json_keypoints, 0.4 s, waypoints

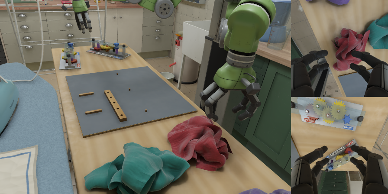R 578 -381 162, -15 -1 -99, 7 -100 0, 59, tips 18 -38 146, 18 38 147, -18 37 147, -18 -38 147. L 378 534 125, 0 0 -100, 95 -32 0, 55, tips 18 35 135, 18 -35 135, -18 -35 135, -18 35 135. Base. Camera 787 893 454, -37 -79 -49, -91 40 4
{"right": {"points": [595.7, -379.2, 281.0, 575.1, -341.0, 162.3, 580.4, -420.3, 162.4], "thumb": [18.3, -37.9, 146.3], "index": [18.4, 37.6, 146.9], "middle": [-18.4, 37.2, 147.0], "ring": [-18.4, -37.5, 146.9]}, "left": {"points": [377.7, 533.8, 244.8, 413.5, 522.4, 124.8, 342.6, 546.2, 124.7], "thumb": [18.4, 35.3, 135.5], "index": [18.4, -35.5, 134.8], "middle": [-18.4, -35.3, 135.1], "ring": [-18.4, 35.4, 135.3]}, "base": [0.0, 0.0, 0.000]}

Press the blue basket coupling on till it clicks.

{"done": true}
